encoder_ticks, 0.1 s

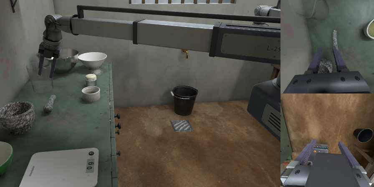R joints 0 154 190 0 -90 0, 794 -169 970, 0 0 -100, 0 -100 0, 80. L joints 59 230 238 -5 -70 121, 527 992 984, 10 34 -94, -1 -94 -34, 36. Torso joints 719. Camera -448 700 1365, 88 -12 -46, -13 -99 1
2048,154,190,2048,1023,2048,80,2715,230,238,1988,1252,3424,36,719

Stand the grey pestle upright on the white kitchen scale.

2048,154,189,2048,1023,2048,80,2715,233,238,1991,1243,3423,36,690
